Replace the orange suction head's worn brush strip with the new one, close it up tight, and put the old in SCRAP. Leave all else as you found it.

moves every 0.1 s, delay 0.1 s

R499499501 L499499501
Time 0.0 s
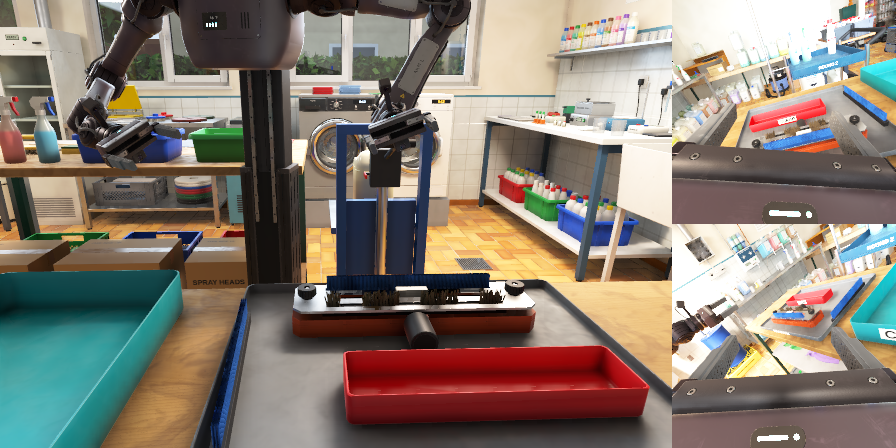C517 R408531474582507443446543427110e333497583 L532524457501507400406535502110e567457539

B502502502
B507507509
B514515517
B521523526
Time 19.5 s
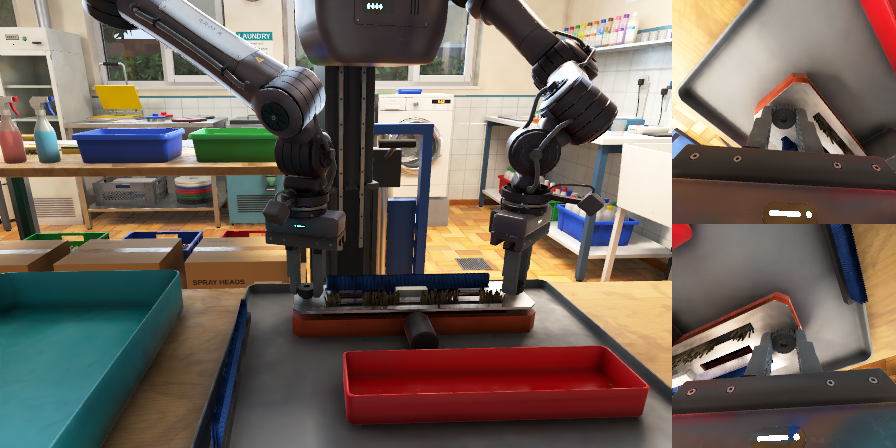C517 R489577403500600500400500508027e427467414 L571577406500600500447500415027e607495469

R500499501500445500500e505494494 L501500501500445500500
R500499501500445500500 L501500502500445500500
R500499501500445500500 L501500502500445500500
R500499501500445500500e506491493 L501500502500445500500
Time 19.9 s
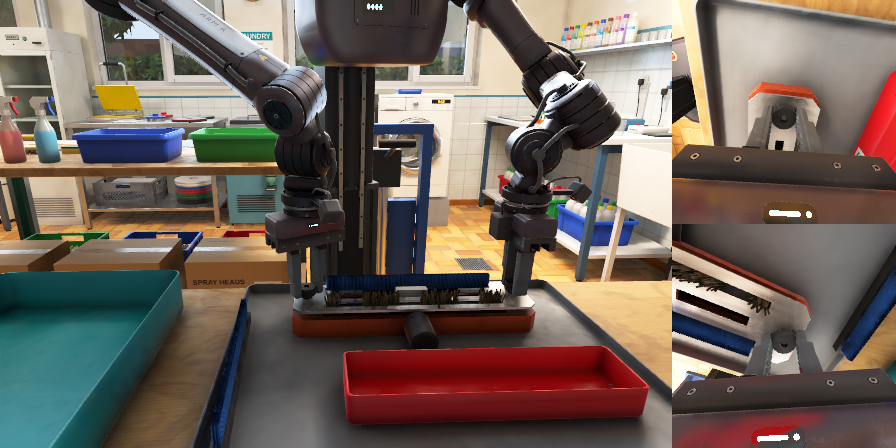C517 R489577403500600500427500432027e429464412 L570577406500600500528500404027e603499472

R500499501500445500500 L501500502500445500500
R500499501500445500500 L501500502500445500500
R500499501500445500500 L501500502500445500500
R500499501500445500500 L501500502500445500500
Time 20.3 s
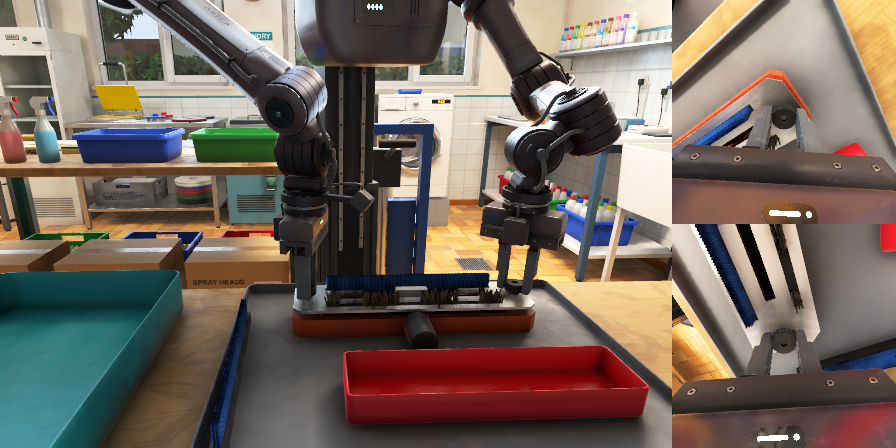C517 R489577403500600500502500400027e431460410 L571577406500600500590500456027e599504475

R500499501500449500511 L501500502500449500511e485510507
R500499501500468500500 L501500502500469500500
L501500502500489500500
hold
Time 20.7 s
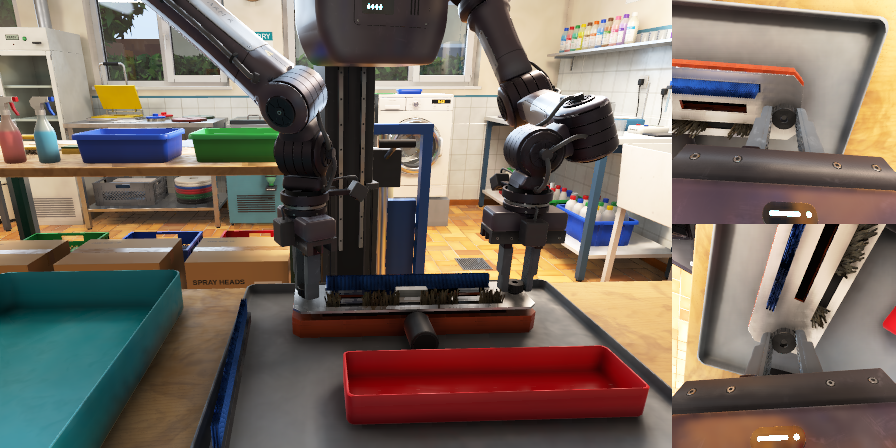C517 R489577403500600500549500413027e432459409 L571577406500600500600500504027e595507477

hold
hold
R501499501500504500500 L500498501499504500500
R501499502500523500500 L500498501499523500500
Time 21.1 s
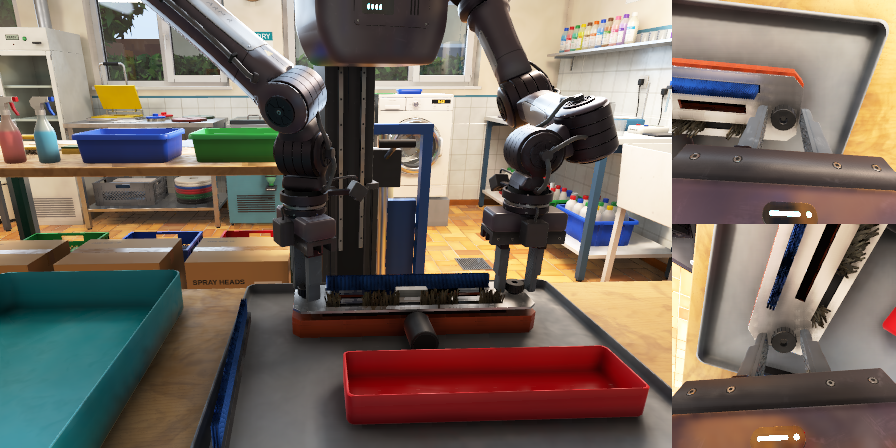C517 R488577402500600500547500412038e432459409 L571577406500600500600500502038e595507478

R501499502500544500500e498505502 L500499501500544500500
R501500501500553500500 L501499501500553500500
R500500501500555500500 L501499501500555500500
R500499501500555500500 L500499501500555500500
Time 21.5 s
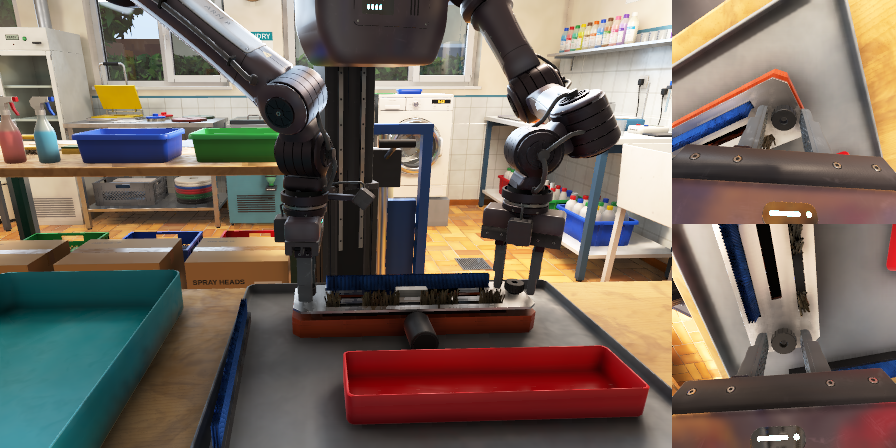C517 R489577403500600500475500403038e430462411 L571577406500600500575500434038e600503475

R501499501500554500500 L500499501500554500500
R500499502500555500500e499506503 L500499501500555500500
R500499502500555500500 L501499502500555500500
R501499501500555500500 L501499502500554500500
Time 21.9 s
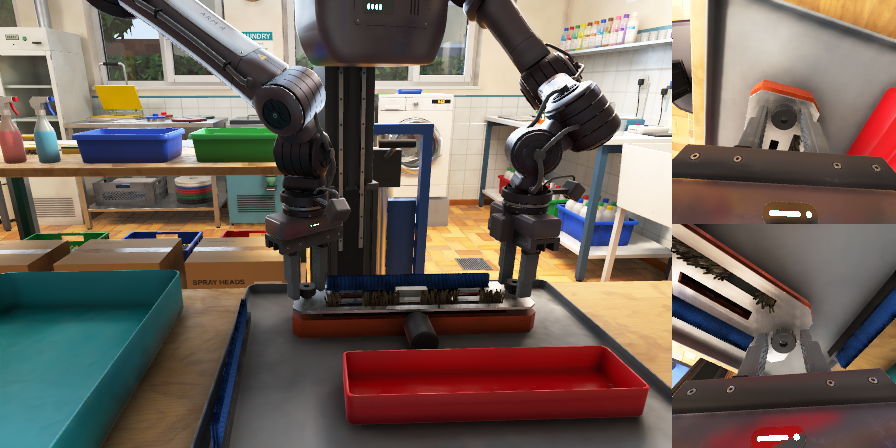C517 R489577403500600500411500454038e428464413 L571577406500600500501500400038e605498471

R501500501500554500500 L500499501500554500500
R500499501500555500500 L500499501500555500500
R500499501500555501500e500506502 L501499501500555501500
R500499502500555501500 L501499501500555501500
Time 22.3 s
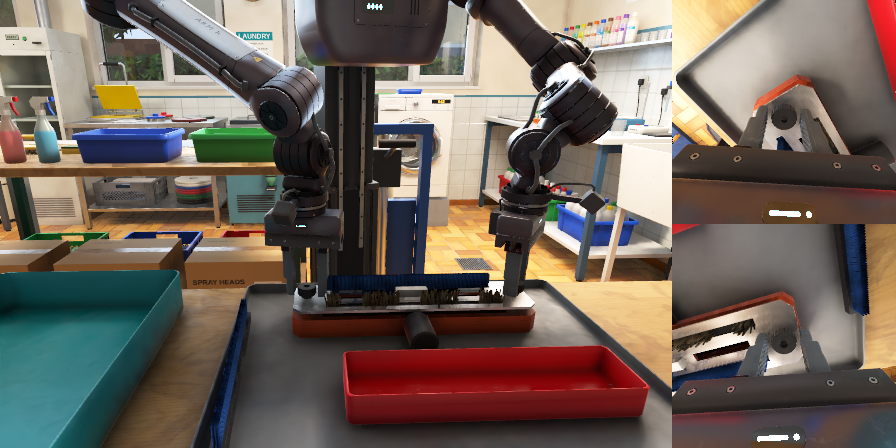C517 R488577403500600500406500534038e427467415 L571577406500600500427500432038e608493468

R501499501499555500500 L501499501500555500500
R501500502500555500500 L500499501499555500500
R500500502500554500500e500505502 L500499502499554500500
R500499501500554500500 L500499502500554500500
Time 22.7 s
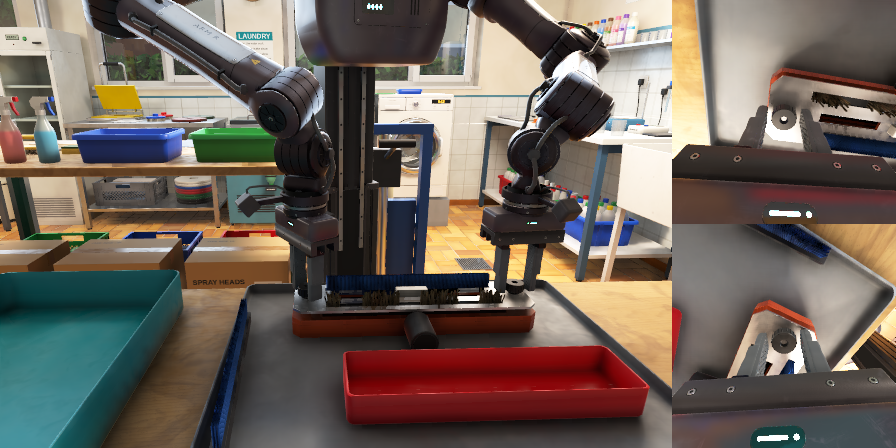C517 R489577403500600500462500593038e425470417 L571577406500600500400500509038e611488465

R501499501500555500500 L500499501500555500500
R500499501500555500500 L500499501500555500500e501490493
R500499501500555500500 L501499501500555500500
R501499501500555500500 L501499501500555500500
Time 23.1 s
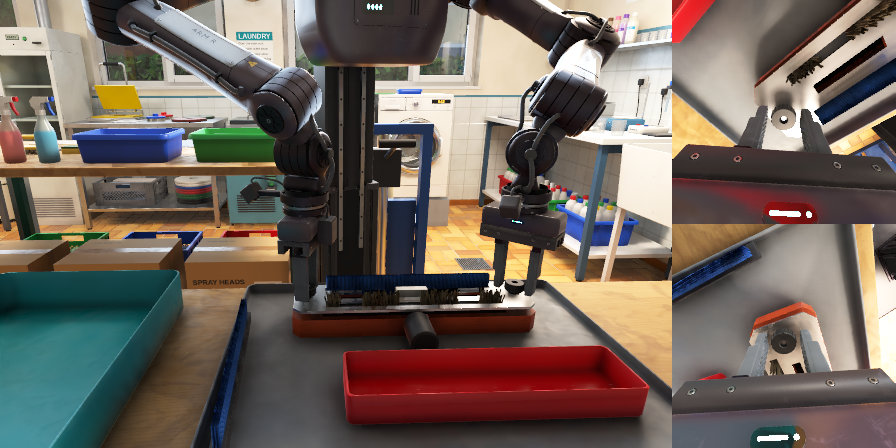C517 R489577403500600500543500590038e424473419 L571577406500600500440500580038e612483462

R501499501500555500500e502505501 L500499501500555500500
R500499501500555500500 L500499502500555500500
R500499501500551500500 L501499501500551500500
R500500502500532500500 L501499501500531500500
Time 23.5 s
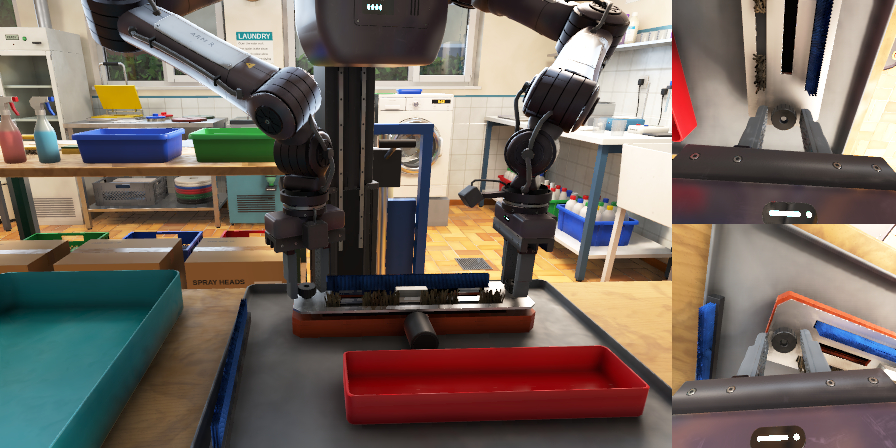C517 R488577403500600500595500530038e424475421 L571577406500600500517500599038e613477459

L500499501500511500500
hold
R501499501500500500462 L501499502500499500462
hold
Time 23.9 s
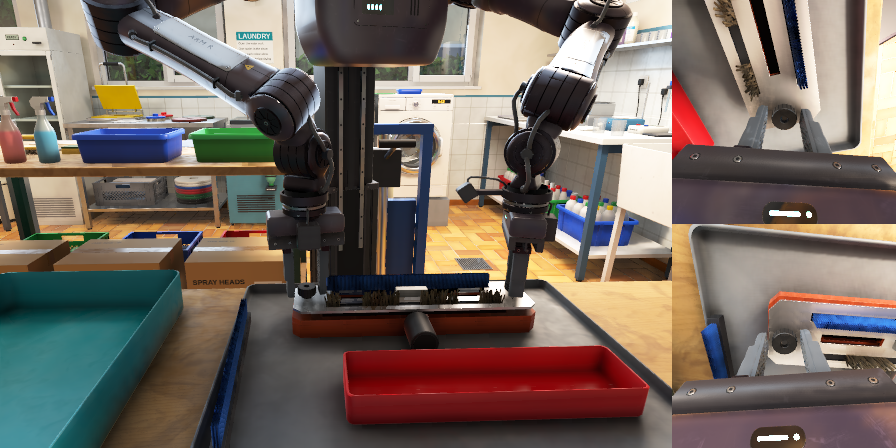C517 R489577403500600500598500521038e424475421 L571577406500600500526500597038e613476458

hold
hold
hold
hold
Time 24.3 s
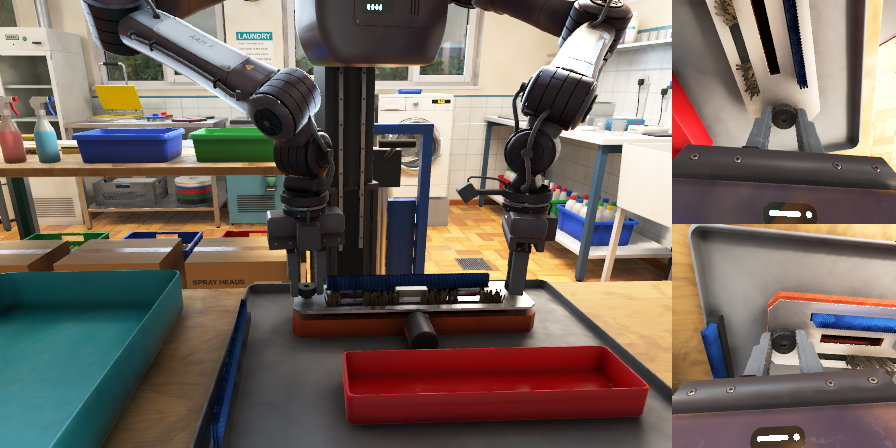C517 R489577403500600500598500521027e424475421 L571577406500600500526500597026e613476459

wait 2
R500499501500477500500 L500500501500477500500
R500499501500453500500 L500499501500454501500
R500499501500445500500e504493493 L500499501500446501500
R501499501500446500500 L500499501500445500500
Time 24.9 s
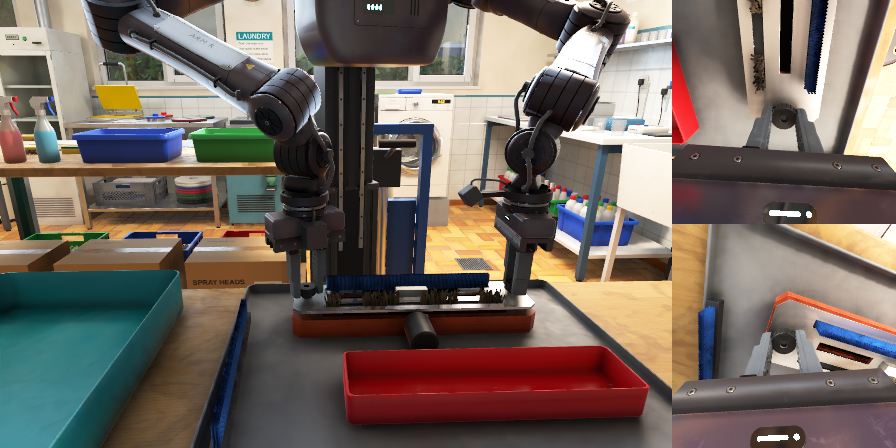C517 R489577403500600500579500561027e424473420 L571577406500600500482500598026e613480461

R500499501500446500500 L500499501500445500500
R500499501500445500500 L500499501500445500500
R500499501500445500500 L500499501500445500500
R501499501500445500500e504493493 L500499501500445500500
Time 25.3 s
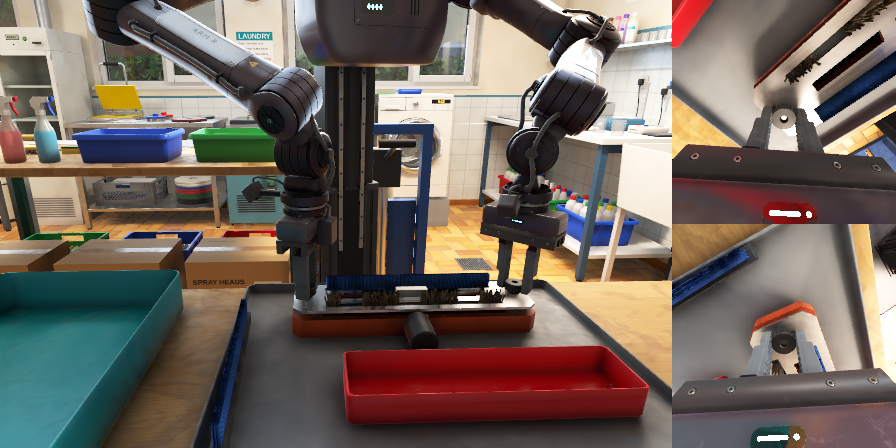C517 R489577403500600500508500600027e425471418 L571577406500600500415500552026e611486464

R501499501500445500500 L500499501500445500500
R500499501500445500500 L500499501500446500500
R500499501500445500500 L500499501500446500500e493514507
R500498501500445500500 L501499501500445500500
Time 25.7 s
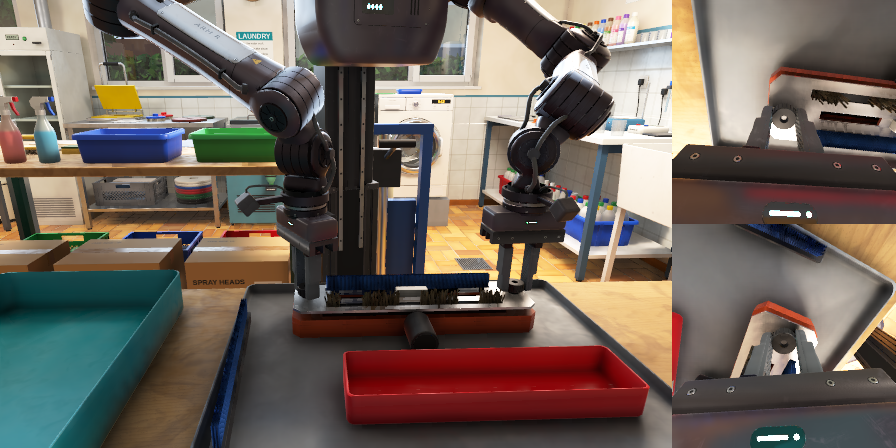C517 R489577403500600500431500573027e426469416 L571577406500600500404500472026e609491467

R500498501500445500500e504493494 L501499501499445500500
R500498501500445500500 L501499501500445500500
R500498501500445500500 L501499501500445500500
R500498501500445500500 L501499501500445500500
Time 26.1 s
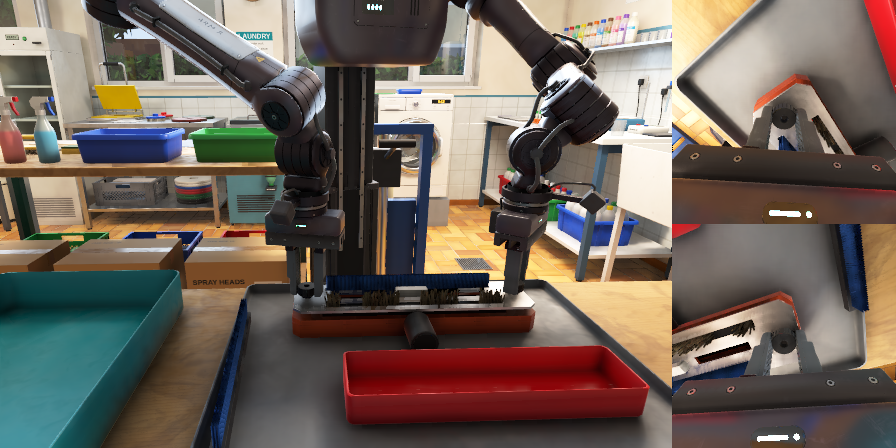C517 R489577403500600500400500498027e427466414 L571577406500600500457500410026e606496470

R500498501500445500500e505492494 L501499501500445500500
R500498501500445500500 L501499502500445500500
R500498501500445500500 L501499502500445500500
R500498501500446500500 L501499502500446500500
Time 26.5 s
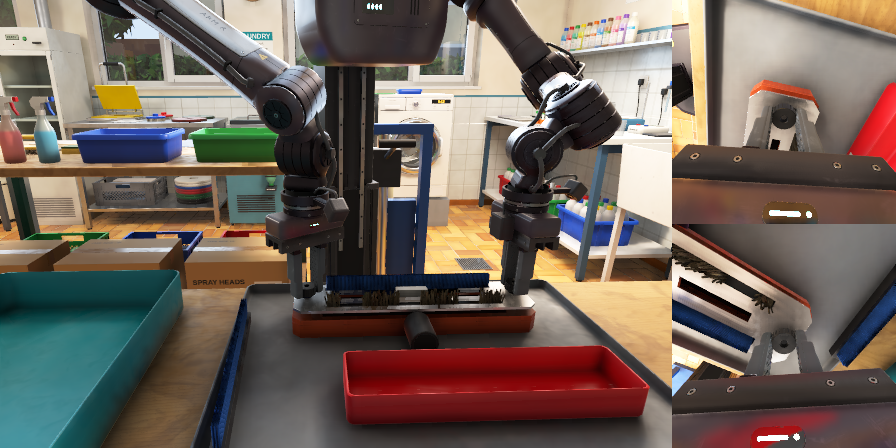C517 R489577403500600500435500424027e429463412 L571577406500600500538500407026e603500473

R500498501500445500500e508492493 L501499502500445500500
R500498501500445500500 L501499502500445500500
R500498501500445500500 L501499502500446500500
R500498501500449500511 L501499502500449500511e485510505
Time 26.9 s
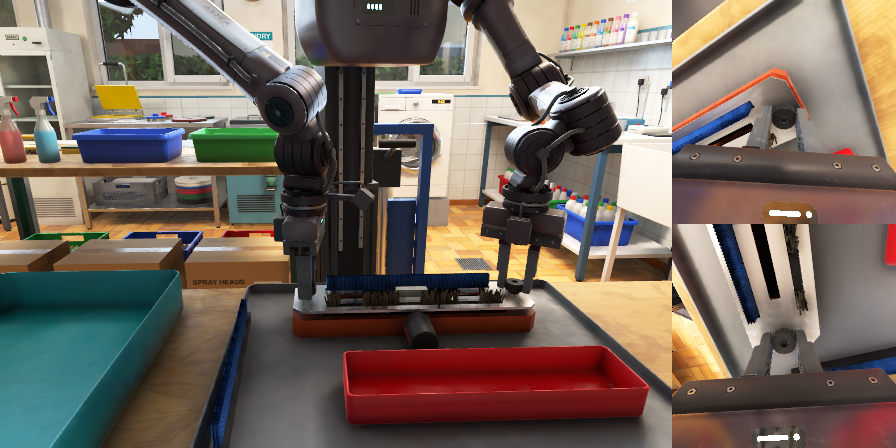C517 R489577403500600500512500401027e431460410 L571577406500600500594500466026e598505476

R500498501500468500500 L501500502500468500500
hold
L501500502500499500500
hold
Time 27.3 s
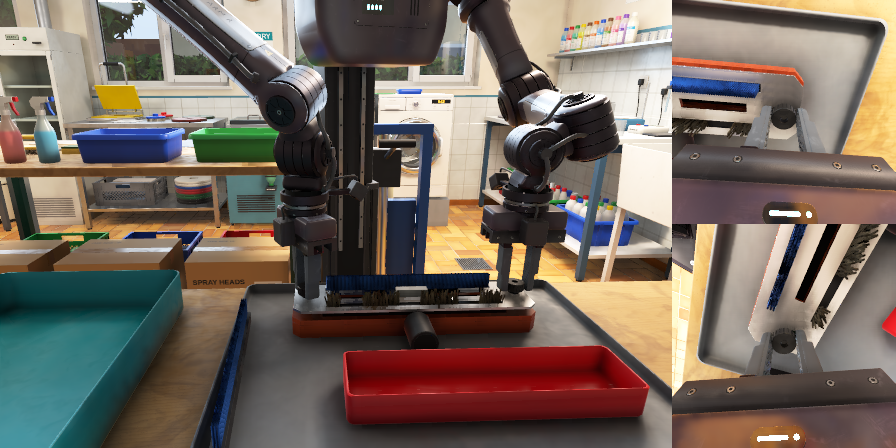C517 R489577403500600500549500413035e432459409 L571577406500600500600500504037e595507477

L499499501
R500500501500504500500 L499498501500504500500
R500500501500523500500 L500498501500523500500
R501499502500544500500 L500499501500544500500
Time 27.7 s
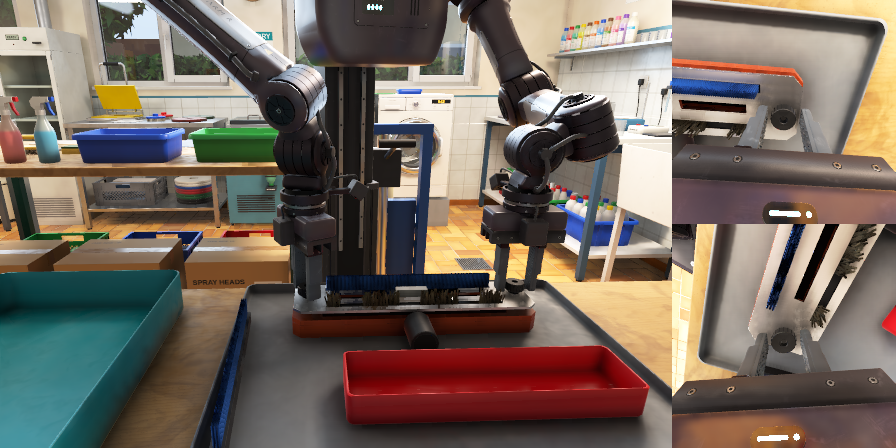C517 R489577402500600500543500410038e431459409 L571577406500600500600500497037e596506477

R501499502500553500500e498506503 L501499501500553500500
R500499501500554500500 L501499502500555500500
R500499501500555500500 L500499502500555500500
R500500502500555500500 L500499501500555500500
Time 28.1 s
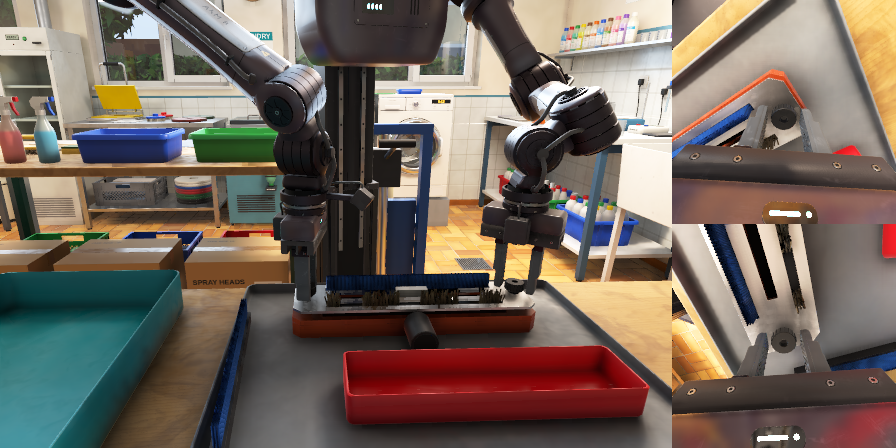C517 R489577402500600500466500406038e429462412 L571577406500600500567500426037e602501474

R500499502500555500500 L500499501500554501500
R501499501500555500500 L501499501500554500500
R501499501500555500500e501505501 L501499501500555500500
R501499501500555500500 L501499501500555500500
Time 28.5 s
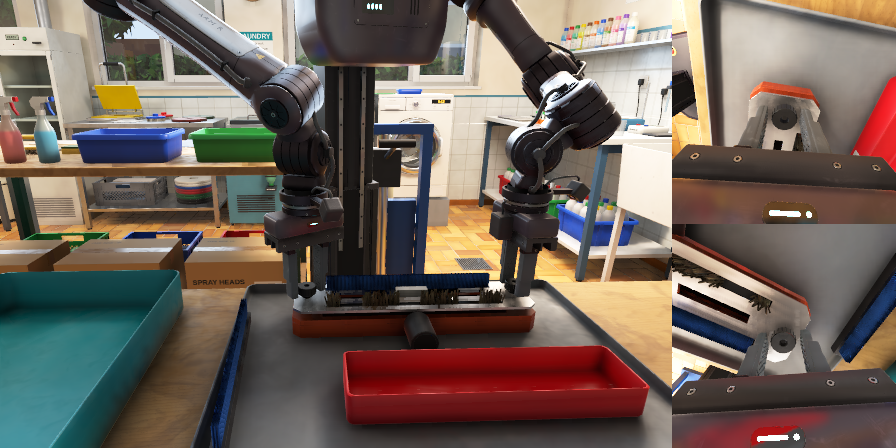C517 R489577403500600500407500463038e427465414 L570577406500600500491500400037e606497470

R501499501500554500500 L501499502500554501500
R500499502500554500500 L500499502500554501500
R500499502500555501500 L500499501499555500500
R500499501500555500500 L500499501499555500500
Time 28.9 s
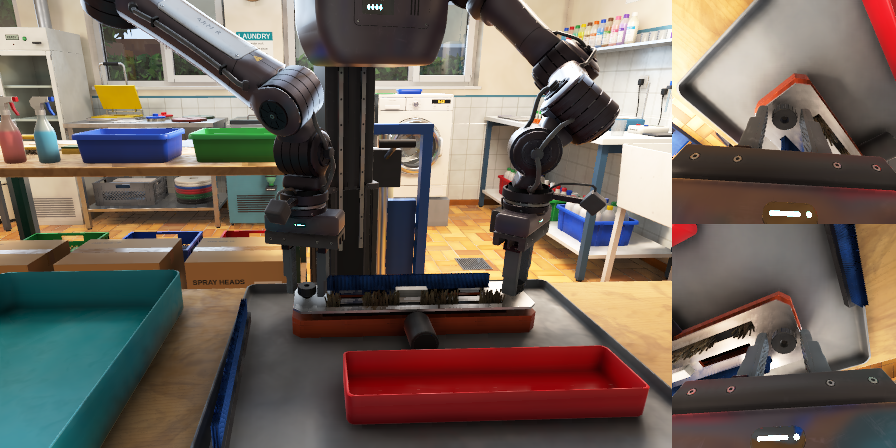C517 R489577403500600500410500544038e426468416 L571577406500600500420500440037e609492468

R501500501500554500500e500505502 L501499501500555500500
R500500501500555500500 L501499501500555500500
R501499501500555500500 L500499501500555500500
R500499502500555500500 L500499502500554500500
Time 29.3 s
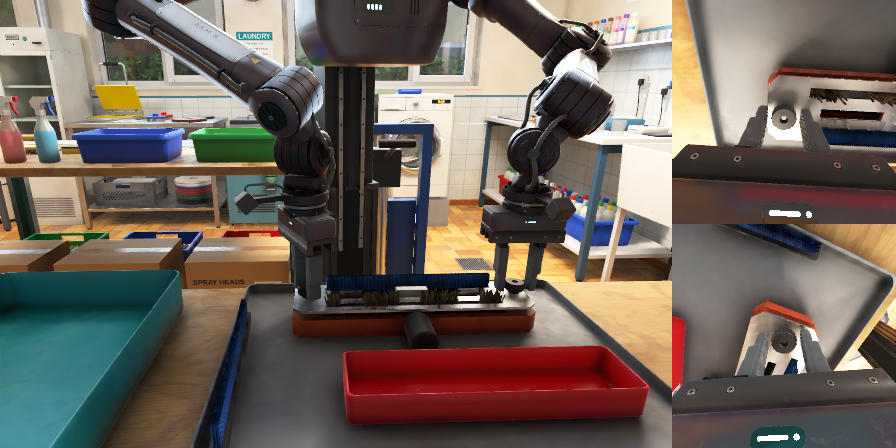C517 R489577403500600500472500596038e425471418 L571577406500600500402500520037e611486464

R500499502500555500500 L500499502500554500500
R500499501500555500500e501505501 L501499501500555500500e501490494
R501499501500555500500 L500499501500555500500
R501499501500555500500 L500499501500555500500
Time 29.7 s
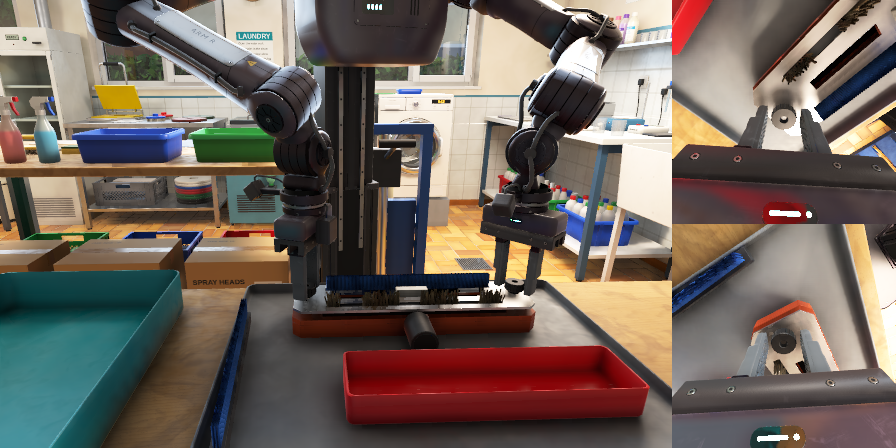C517 R488577403500600500553500585038e424473419 L571577406501600500448500586037e612482461

R500500501500555500500 L500499501500555500500
R500499501500550500500 L500499502500551500500
R501499501500531500500 L501499502500531501500
R501499502500511500500 L501499501500511501500
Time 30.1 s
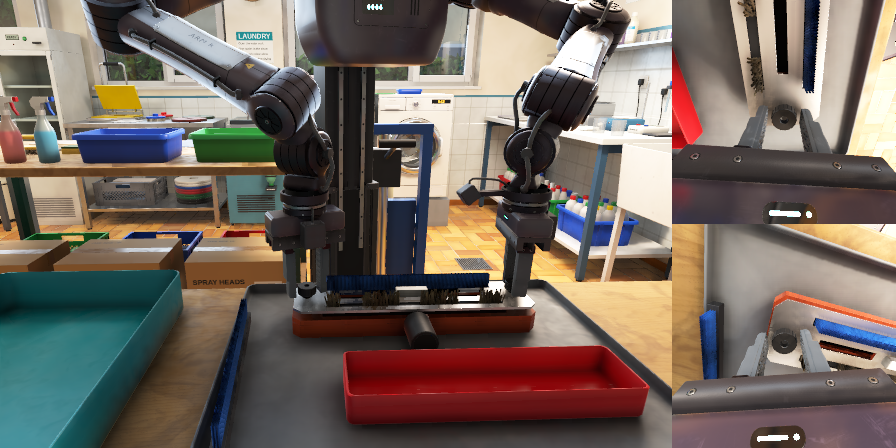C517 R489577403500600500597500525038e424475421 L570577406500600500523500597037e613476459

hold
R500499501500500500462 L500499501500499500462
hold
hold
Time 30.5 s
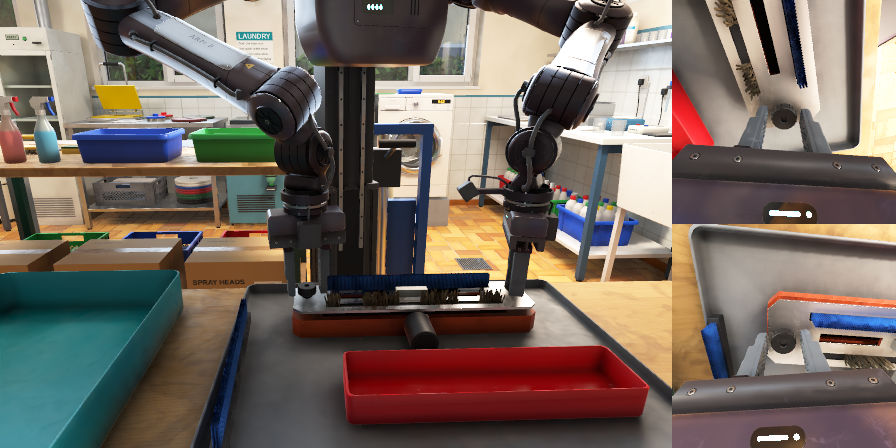C517 R489577403500600500598500520038e424475421 L571577406500600500526500597037e613476459

L501500502
hold
hold
hold
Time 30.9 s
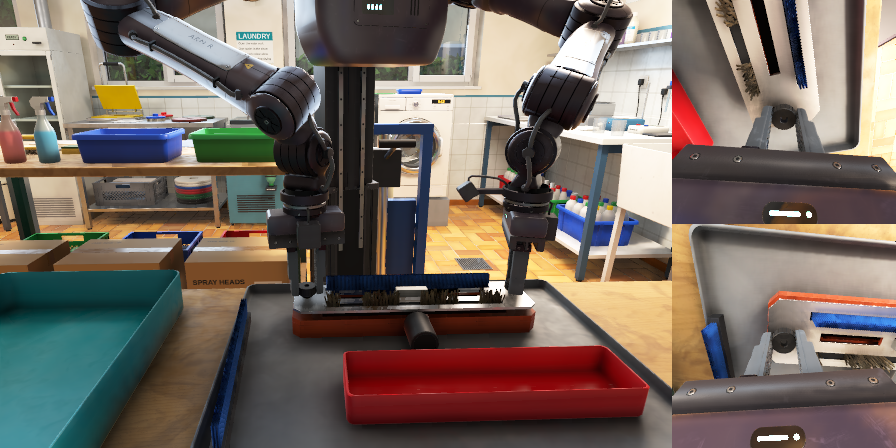C517 R489577403500600500598500521026e424475421 L571577406500600500526500597026e613476459

hold
R500499501500477500500e503496495 L501499501500477500500
R500499501500453500500 L500499501500454500500
R500499501500445500500 L501499501500446500500
R500499501500446500500 L501499501500446500500
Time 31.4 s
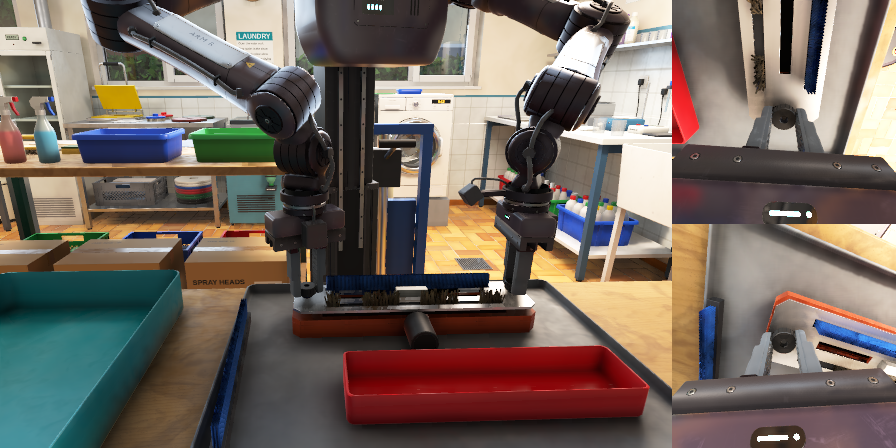C517 R489577403500600500579500561026e424473420 L571577406500600500482500598026e613480461

R500499501500446500500e504493493 L501499501500445500500
R500499501499445500500 L501499502500445500500
R500499501499444500500 L501499502500445500500
R500499501500445500500 L500499502500445500500
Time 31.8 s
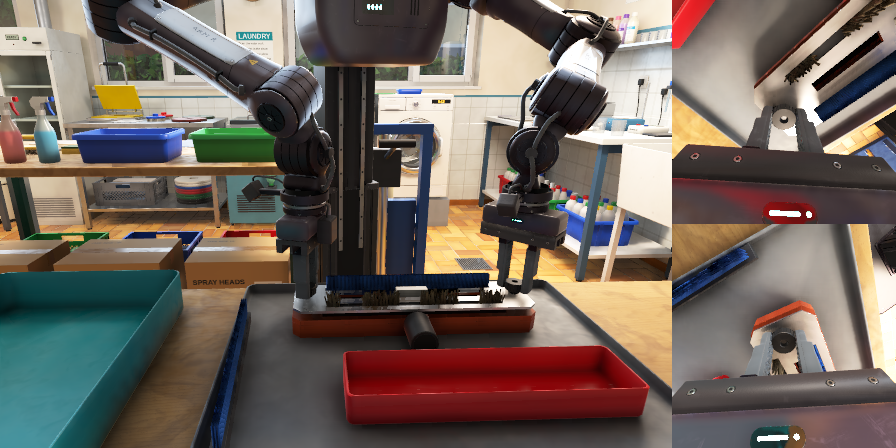C517 R489577403500600500508500600026e425471418 L571577406500600500415500553026e612486464

R500499501500446500500 L500499502500445500500
R500499501499445500500 L500499502500445500500
R500499501499445500500e506493493 L500499502500445500500
R500499501500445500500 L500499502500445500500
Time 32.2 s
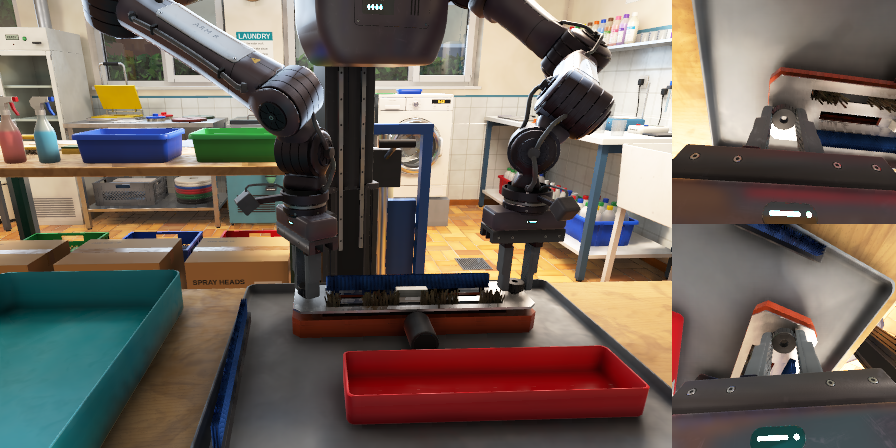C517 R489577403500600500431500573026e426468416 L571577406500600500404500472026e610491467

R500499501500445500500 L500499501500445500500
R500499501499445500500 L500499501500445500500
R500499501500445500500 L500499501500446500500
R500499501500445500500 L500499501500445500500
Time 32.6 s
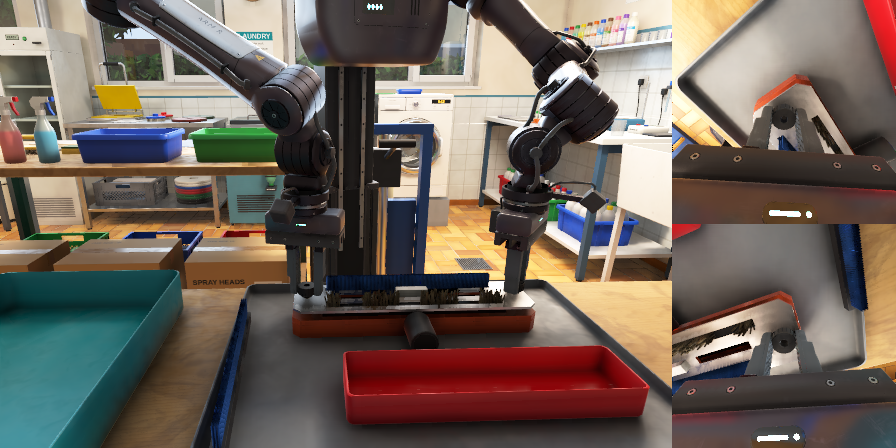C517 R489577403500600500400500498026e427466414 L571577406500600500457500410026e607495470

R500499501500445500500e506492493 L500499501500445500500
R500499501500445500500 L500499501500445500500
R500499501500445500500 L500499501500445500500
R500499501500445500500 L500499501499446500500
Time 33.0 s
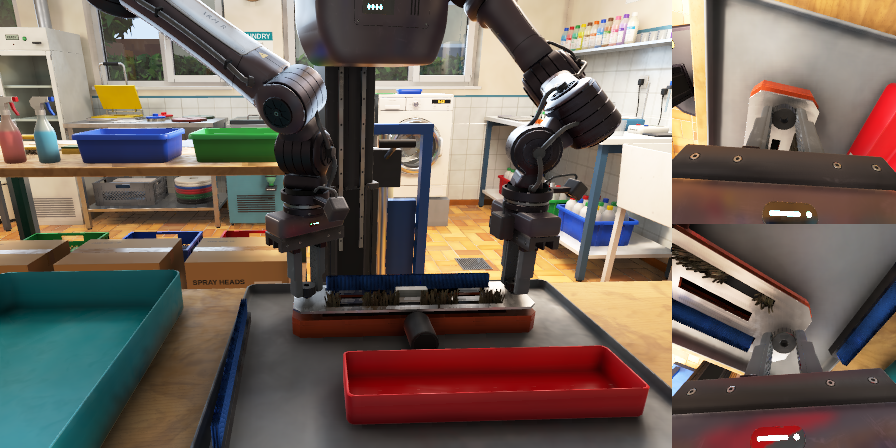C517 R489577403500600500435500424026e429463412 L571577406500600500538500407026e603500472

R501499501500445500500 L501500502500445500500
R501499502500445500500e507492493 L501499502500445500500
R501499502500445500500 L500499501500445500500
R501498501500449500500 L499498500499450500500e492504502
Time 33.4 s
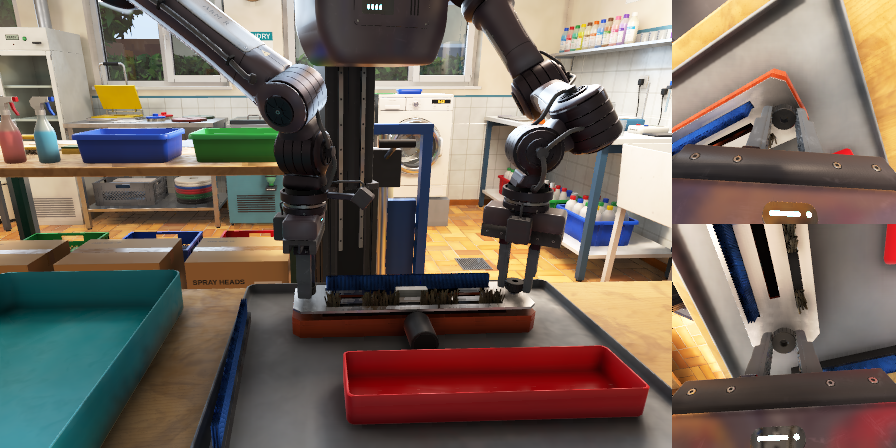C517 R489577403500600500513500401026e431460410 L571577406500600500594500466026e599504475

R500496501500468500500 L496493496498469501500e512487490
R500494501 L498492499499489501500e530469479
R501495501 L502495503e525472482
L503499505501500500500e510487492
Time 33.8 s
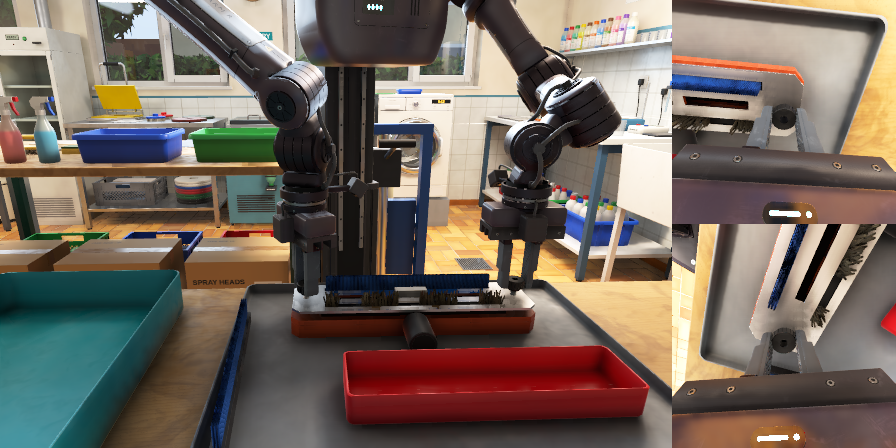C517 R488575403500600500549500413026e431458409 L570575406500600499600500504026e607496470

hold
hold
hold
hold
R501498502
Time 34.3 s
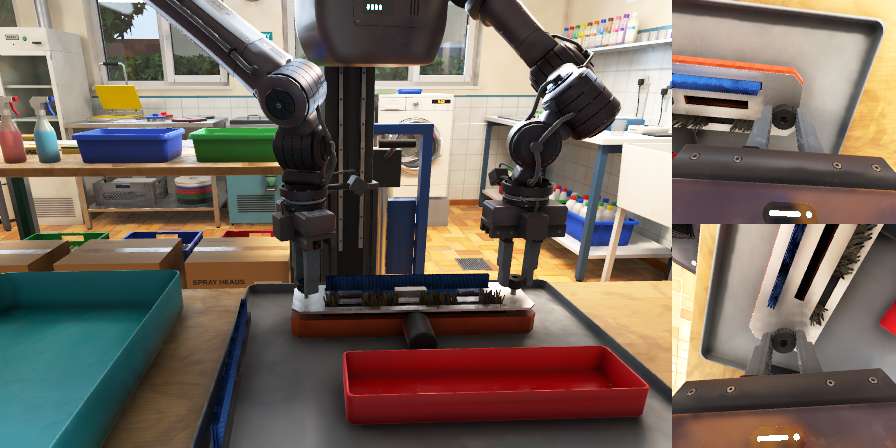C517 R488575403500600500549500413026e431458409 L570575406500600499600500505026e607495470

R502498502
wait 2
R502494502500503500500 L502495503501504500500
R501488502500507500500 L502490503500508500500e504491494
R499482504500513499500 L503484502500513500500e510484491
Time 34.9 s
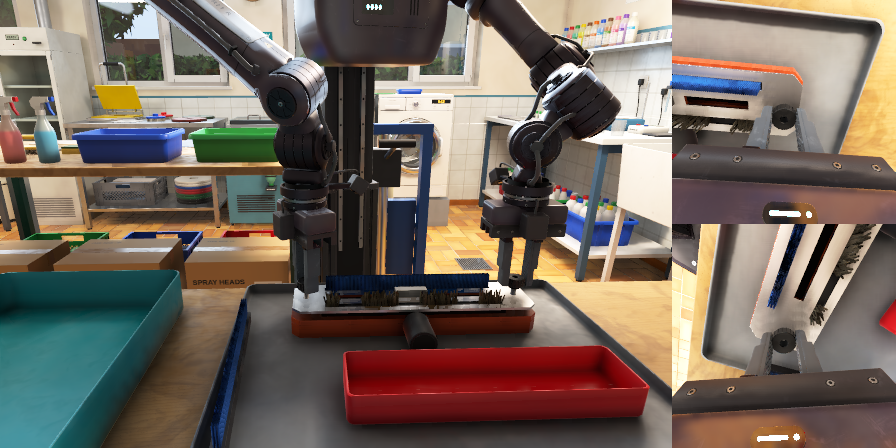C517 R489573403500600500546500411026e430457409 L571574406500600500600500501026e608494469

R493480507500516500500 L507481502500515500500e515477489
R483486513500513500500 L517486502500513500500e519475492
R474496519500508500500 L526496502500509500500e520478498
R471510523 L530510503e517484501
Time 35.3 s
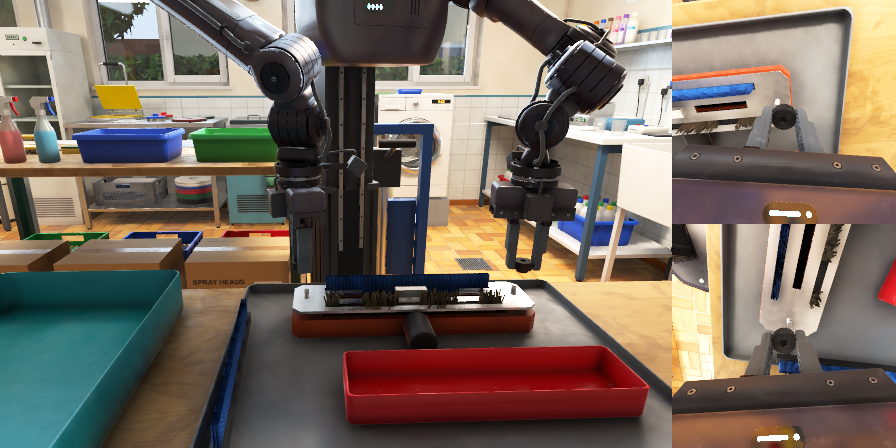C517 R484567407500600500528500404026e421454416 L576568407500600500598500481026e617484467

R473521522 L528522503500501500500e510493503
R480532516 L520533502e499504502
R489538509 L511537501
R496534504 L505533500
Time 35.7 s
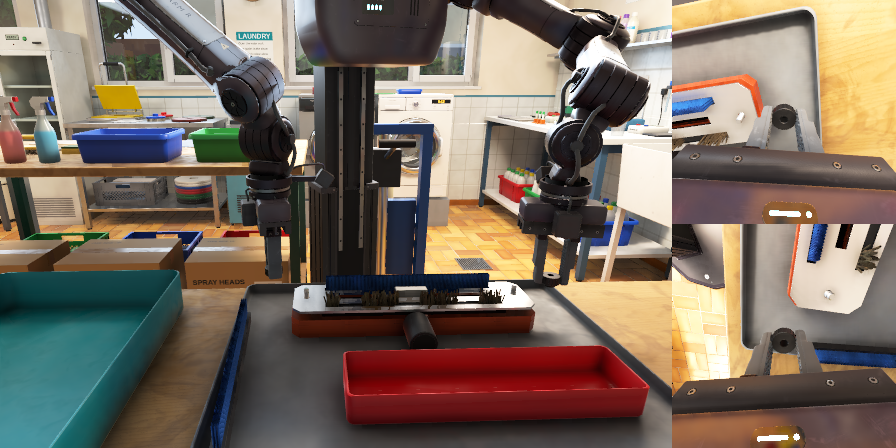C517 R473578414500600500526500404026e419458419 L586579407500600500598500479026e618484468

R499526502 L502524501
R500514502 L500513501
R500505502 L500505502
R500501501
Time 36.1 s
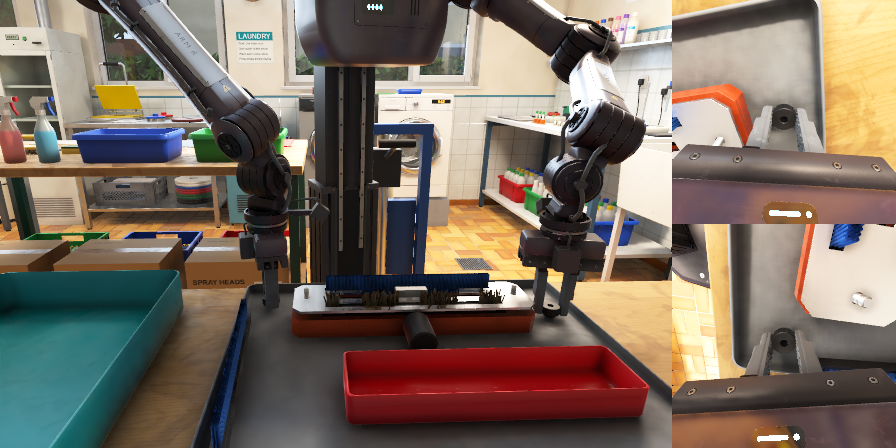C517 R472588415500600500526500404026e421462417 L587588407500600500598500479026e615487468

L500500502
hold
hold
hold
R501499501
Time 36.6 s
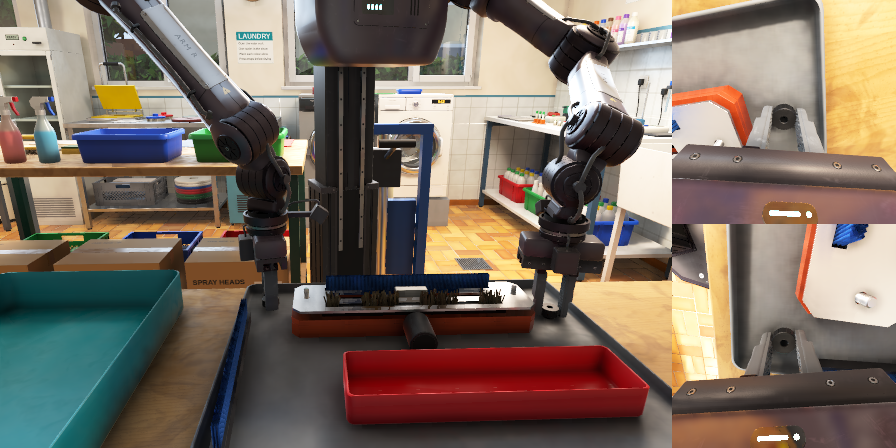C517 R472588415500600500526500404026e422462417 L587589407500600500598500479026e615487468

R501499501500500500514 L500499501500500500514
hold
hold
hold
hold
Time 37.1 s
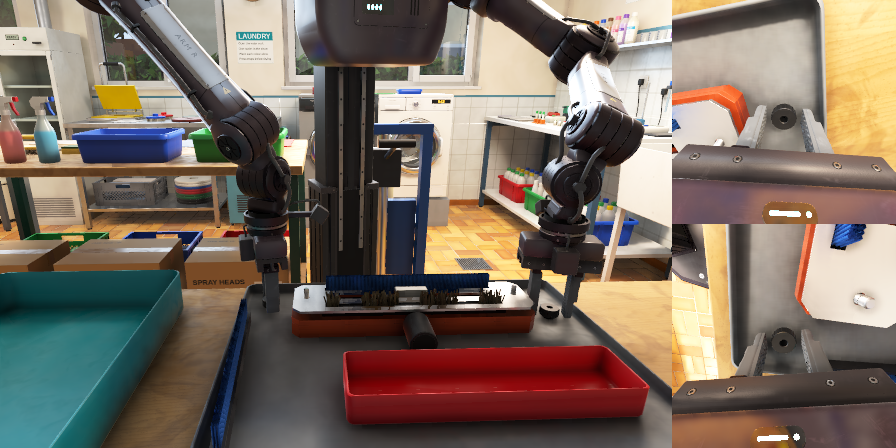C517 R472588415500600500526500404040e422462417 L586589407500600500598500479040e615487468

hold
R500496501500502500500 L501496502500502500500
R500489501500505500500 L501489502500506500500
R500480500499508500500 L500480501499513500500
R499470499498511501500 L498470501498520500500
